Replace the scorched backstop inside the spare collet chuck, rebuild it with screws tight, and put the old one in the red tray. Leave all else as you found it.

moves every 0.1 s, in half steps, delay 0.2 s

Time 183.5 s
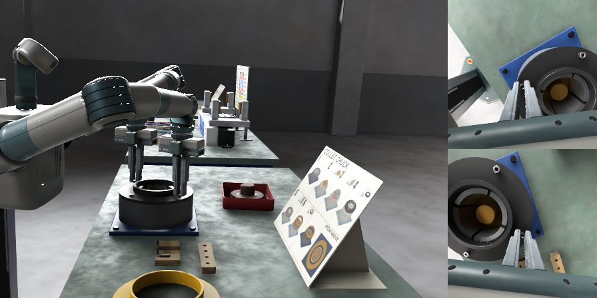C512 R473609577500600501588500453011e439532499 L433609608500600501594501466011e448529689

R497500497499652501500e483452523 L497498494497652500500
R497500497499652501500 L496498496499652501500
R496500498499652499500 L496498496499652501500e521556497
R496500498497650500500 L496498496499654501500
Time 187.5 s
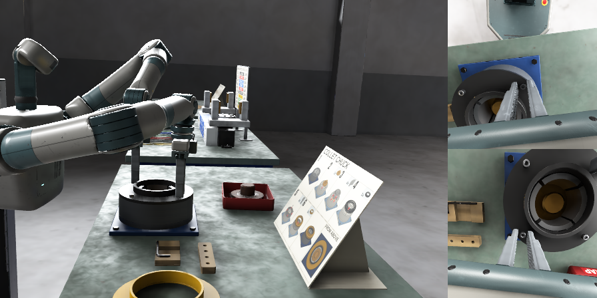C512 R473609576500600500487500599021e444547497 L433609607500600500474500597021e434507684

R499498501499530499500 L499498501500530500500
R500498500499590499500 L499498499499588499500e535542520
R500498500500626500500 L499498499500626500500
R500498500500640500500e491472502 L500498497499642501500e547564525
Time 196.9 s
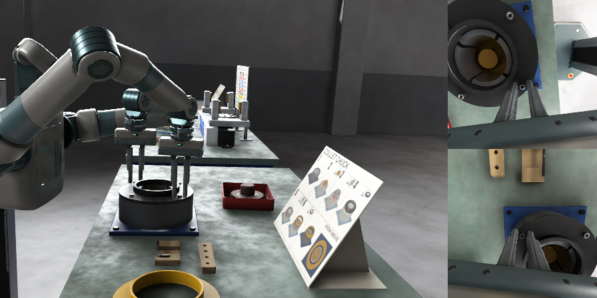C512 R473610576500600500400500492021e428508512 L433610607500600500402500479021e458557686

R499498501501354499500 L499498501500352500500
R497498500501352499500 L499498501500352500500
R497498500501352499500e524550475 L497498500500354500500e483454511
R497500500500354500500 L497498500500354500500
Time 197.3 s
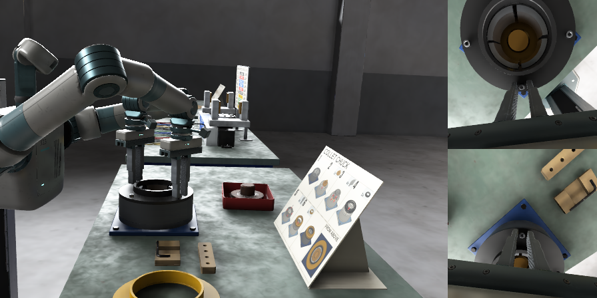C512 R473609576500600500442500419021e433518505 L433610607500600500453500412021e456549688

R499500501500354500500 L497498500500354500500
R499498501500354500500 L499498501500352500500e480452505
R500498500500352500500 L499498501500352500500
R497498500500352500500e517544489 L497498500500352500500
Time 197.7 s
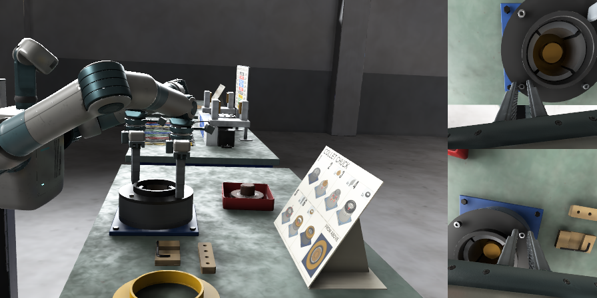C512 R473609576500600500525500403021e436526501 L433610607500600500537500407021e453540689

R497500500500352500500 L497498500500354500500e474448502
R497498500500354500500 L497498500500354500500
R497498500500354500500 L497498500500354500500
R497498500500354500500e514538495 L497498500500352500500e473448495
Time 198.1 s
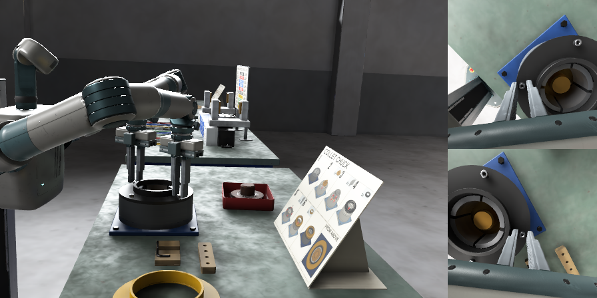C512 R473610576500600500590500457021e439533499 L433610607500600500595500469021e449531690

R499500501500352500500 L497498500500352500500
R497498500500352500500 L497498500500352500500
R497500500500354500500e513536499 L497498500500354500500e465444489
R499498499500354500500 L500498500500354500500
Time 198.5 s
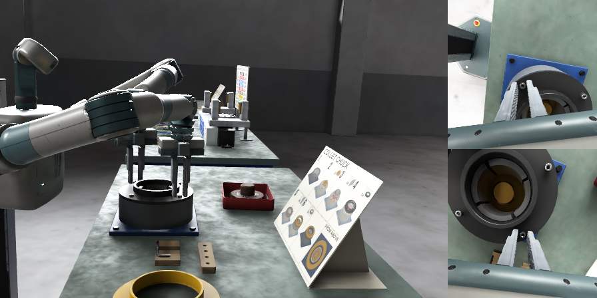C512 R473609576500600500591500541021e442540498 L433610607500600500585500553021e444522689

R500498500500354500500 L500498500500354500500
R499498501500360500500e510528502 L497498500500360500500e460444480
R499500501500400500500 L497498500500400500500
R497498500499456499479 L497498500500456500479
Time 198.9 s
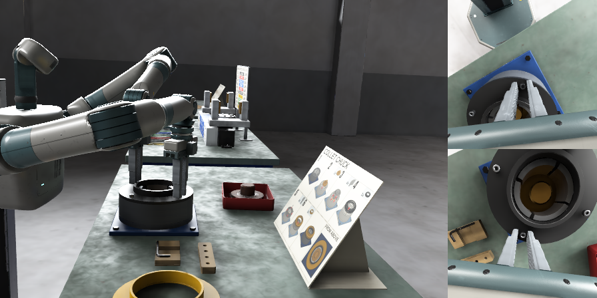C512 R473609576500600500527500596021e443546497 L433610607500600500514500599021e438512686

R497498500499532499500 L497498500500532500500
R499498499499592501500 L499498501500592500500
R499498499499630501500e494476503 L500498500500630500500e543560520
R499500499500644500500 L499500499500642500500
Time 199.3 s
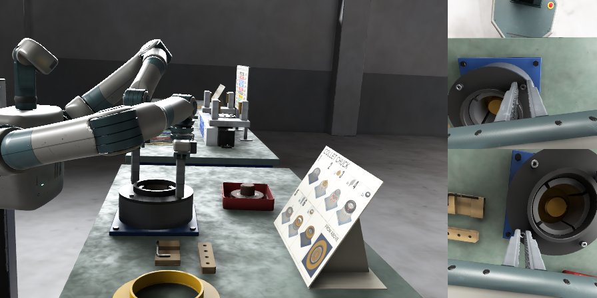C512 R473609576500600500491500600011e444547497 L433610607499600500478500598021e434507685

R499500499499648499500 L500500497500648500500e541562512
R499500499500648500500e490466504 L500500497500648500500
R499500499500648500500 L499500496499648501500
R499500499500646500500 L499500496499648501500
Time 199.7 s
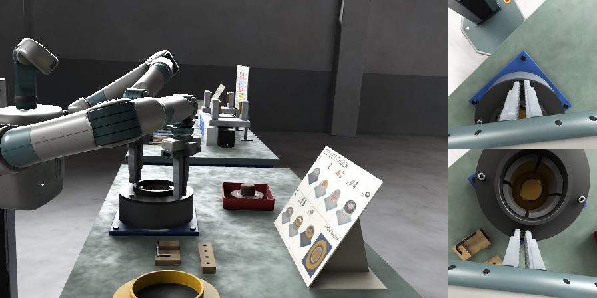C512 R473609577499600500565500576011e443543497 L433610608500600501554500584011e441517688

R499500499500646500500 L499500496499648501500e532562511
R499498499500648500500e487464509 L499500496499650501500
R499498499499648499500 L497500494497650500500
R499500499499648499500 L496500496499648501500
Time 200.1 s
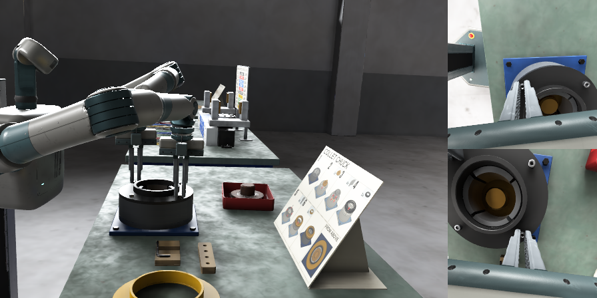C512 R473610577499600500600501499011e441537498 L433610608500600501599500513011e447527689

R499500499499648499500e487458515 L496500496499648501500e524558502
R499500499500648500500 L496500496499648501500
R499500499500648500500 L496500496499650501500
R499500499500648500500e483454523 L496500496499650501500e521556499
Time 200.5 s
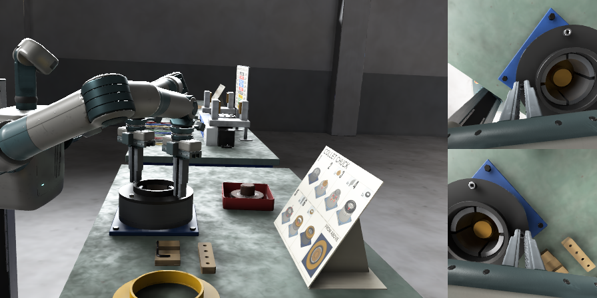C512 R473610577500600501563501422011e438530500 L433610608501600501573500432011e451536689

R499500499499648499500 L494500497500650503500
R499498499499648499500 L494500497500648503500
R499498499497648500500 L494500497500650503500
R499498499500648500500 L497500497499650501500e516556494
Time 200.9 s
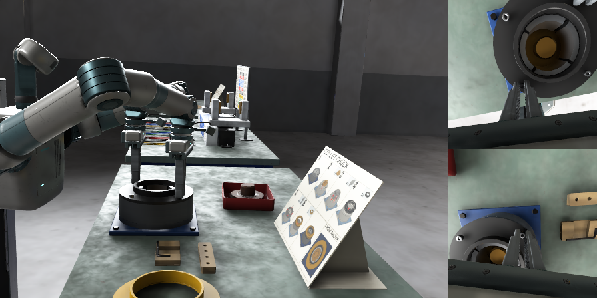C512 R473610577500600501481501402011e435522503 L433610608501600501495501400011e454544689

R499498499500648500500 L497500497499650501500
R497498500500648500500e474446546 L497500497499650501500
R497498500500650500500 L496500498499650501500
R497498500500642500500 L496500498499642501500e510548491
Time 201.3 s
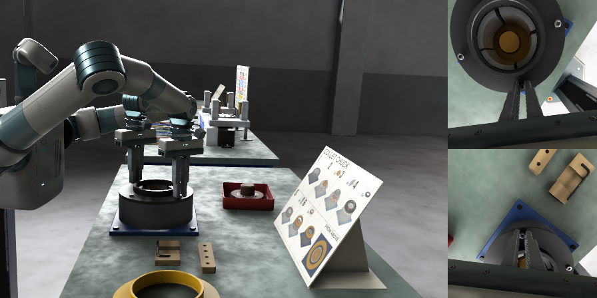C512 R473610576500600500413501451012e431514508 L433610608500600500420501440012e457553687

R497498500500600500500 L497500500500602500500
R499498499500554500500
L497500500500518500500
hold
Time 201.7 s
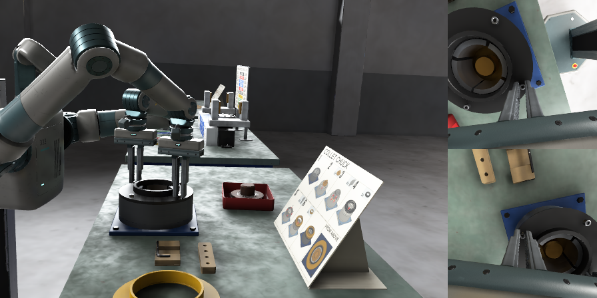C512 R473610576500600500404500529012e426505516 L433610607500600500401500516012e459561685

hold
hold
R499498499500454500510 L497500500500454500510
R499498499500406500508 L497500500500406500508
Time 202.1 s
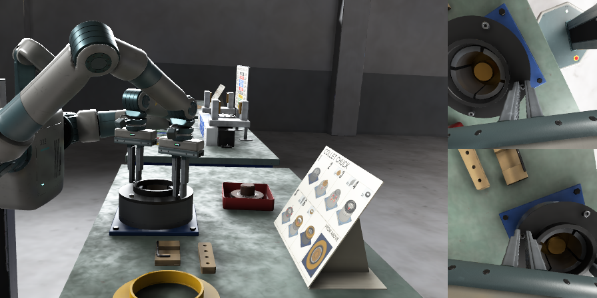C512 R473610576500600500407500537012e426504516 L433610607500600500403500524012e459561685

R497498500500372500500 L499500499500372500500
R497498500500362500500 L499498499500362500500e488456514
R497498500500360500500 L499498499500360500500
R499498501500360500500 L497498500500358500500
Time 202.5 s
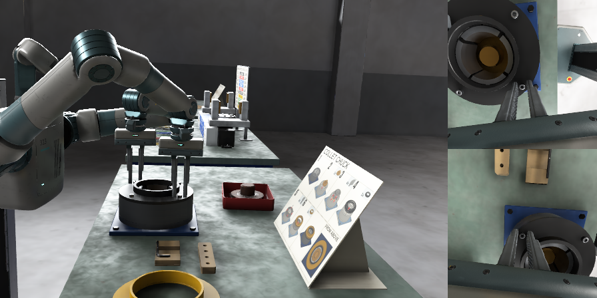C512 R473610576500600500401500485020e428509512 L433610607500600500404500473020e458558686

R499500501500358500500 L497498500500358500500
R500500500501358499500e522550474 L499498501500358500500e484454512
R499500499501358499500 L499498501500358500500
R497498500501368499500 L499498501500366500500
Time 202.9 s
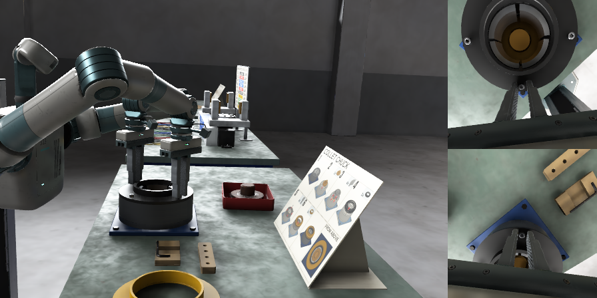C512 R473610576500600500445500417020e433518505 L433610607500600500456500410020e456550688

R497498500500406500500 L497496500500406500500
R499498501500458500480 L499498499500458500480
R499498501500526500500 L497498500500526500500
R499498501500582500500 L497498500500582500500e510526499
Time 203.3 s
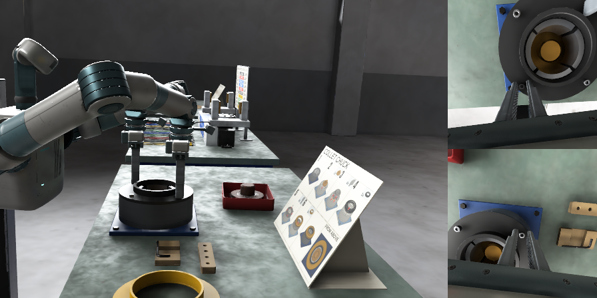C512 R473610576500600500511500401020e436525501 L433610607500600500524500403020e454543689

R499498499500616500500 L497498500500616500500
R499498499499630499500e483456526 L497500500499628499500
R499498499499632499500 L499500499499632499500
R499498499499634499500 L499500499499634499500
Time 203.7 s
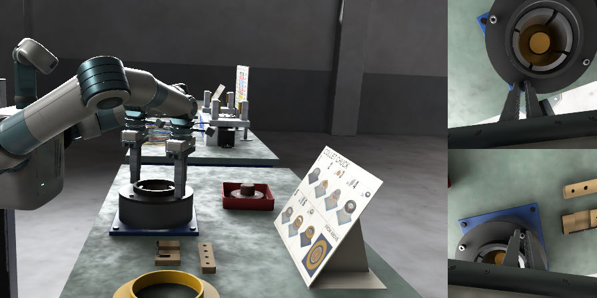C512 R473610577500600501467501406011e435522503 L433610608500600500480500402012e455545689

R497498500500634500500e479454536 L497500497500634500500e513548491
R497498500500626500500 L497500497500626500500
R497498500500590500500 L497500497499590501500
L497500497499548501500
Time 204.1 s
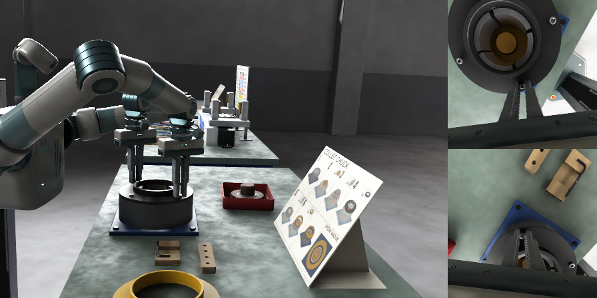C512 R473610576500600500410500457012e431514507 L433610608501600500416501445011e457553687

R499498499500516500500
hold
hold
hold
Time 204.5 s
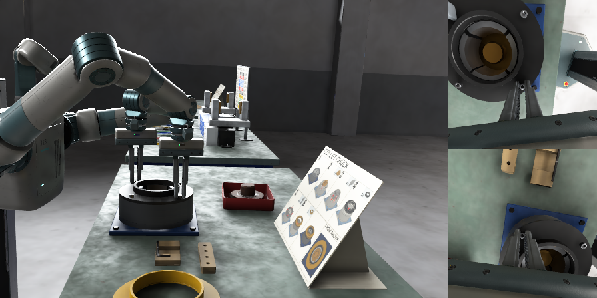C512 R473610577500600500401500485011e429510511 L433610608500600500404500472011e458557686

R499496499500500500510 L496498498500502500510
L496496498500502500509
R497494500
R496488498 L500490500
R497466494 L501470501
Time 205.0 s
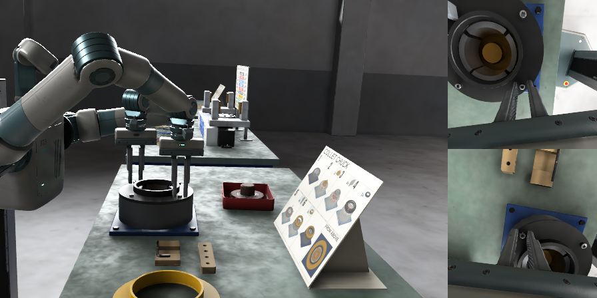C512 R473610576500600500401500485021e429510511 L433610607500600500404500472020e458557686

R499444479500498500500 L507450502500496500500
R503448435500484500500 L513448502500480500500
R503468385500468500540 L521458502500462500500
R505494349500456500540 L527476502500446500500e488472516
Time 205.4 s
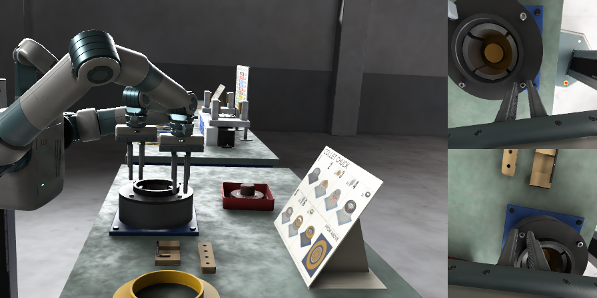C512 R473605575500600500401500485021e427508509 L433606608500600500404500472020e458554686

R507508336500452500540 L534486501500436500500
R507514333500452500540 L537494504500430500500
R505516335497452500530e460578371 L538498506501428499500
R507516333497454500500 L541500506501428499500
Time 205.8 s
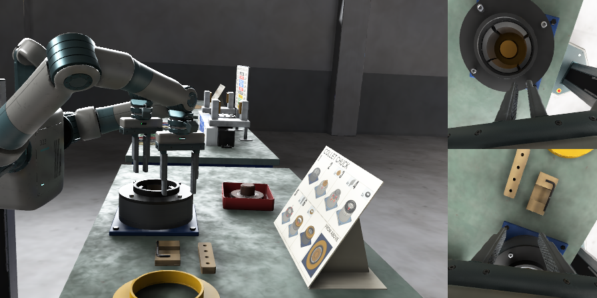C512 R474602553500600501407501464072e421513490 L438600608500600500415500447020e456549689

R507516333497454500500 L542502507500430497500
R505516332499454501500 L542502507499430499500
R505514335499452499500 L541502509499428499500e491490514
R507514333499452499500e445556431 L542500507500428500500e491486511
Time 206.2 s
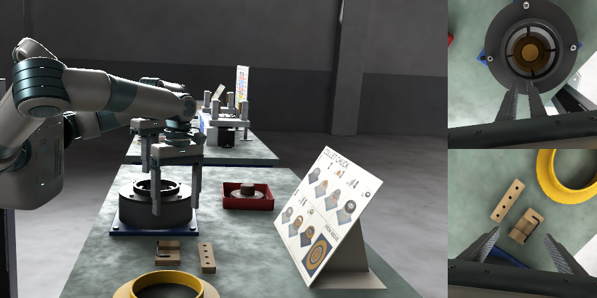C512 R476605525500600501421501439102e412526468 L445600609500600500445500417020e454547691

R507514333497454500500e450550443 L542500507500428500500
R508514335497454500500e460554450 L542500507500430500500
R508516343497456500500e466562455 L542500507500430497500
R505524373497464500500 L541502509500428497500
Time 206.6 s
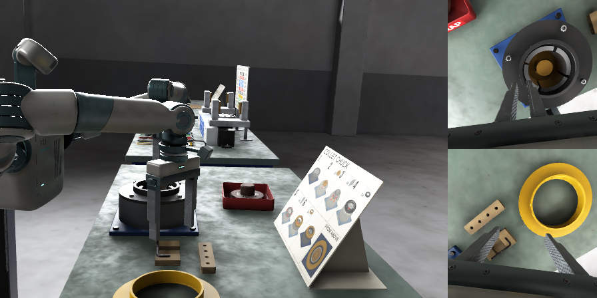C512 R477608496500600501441501419102e402536455 L453601609500600500484500401020e453545693

R504530410499474499500 L542502507500428497500
R502522452 L541500509500428500500
R501510480499494499500 L541500509500430500500
L538504509500434500500
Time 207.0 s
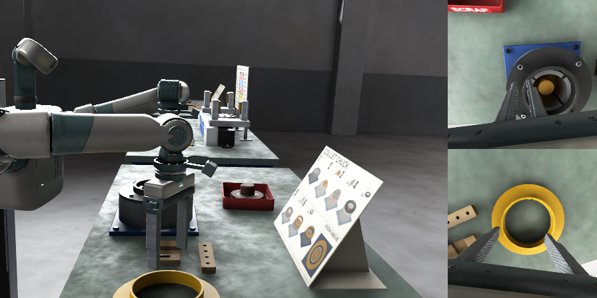C512 R478612472500600501460501408102e396545448 L460601610500600500527500404020e452543694

R499498501 L534506507499442499500
L521506505499462499500e499494499
Le500494497
L501498501501494499500
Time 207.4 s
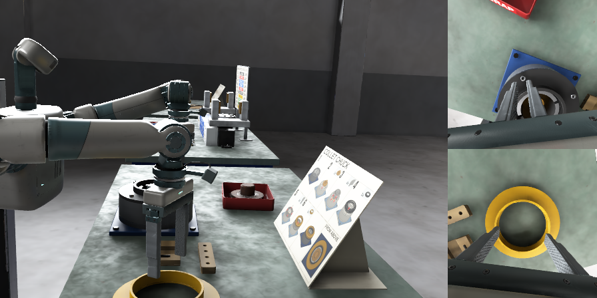C512 R478614469500600501463501407102e396547447 L467602611500600500562500422020e452543695

hold
hold
hold
hold
